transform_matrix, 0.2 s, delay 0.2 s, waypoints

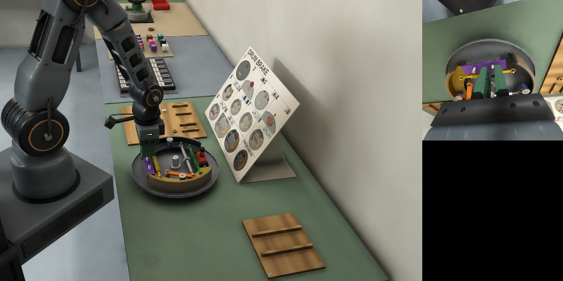R 348 -68 86, 0 0 -100, 63 78 0, 12. Base. Camera -394 -749 807, 70 44 -56, 57 -82 7
matrix: -0.776 0.631 -0.002 0.348 0.631 0.776 -0.003 -0.068 -0.001 -0.003 -1.000 0.086; gripper: 0.012
base: 0.000 0.000 0.000

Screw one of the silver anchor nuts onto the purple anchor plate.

matrix: -0.776 0.631 -0.002 0.348 0.631 0.776 -0.003 -0.068 -0.001 -0.003 -1.000 0.082; gripper: 0.000
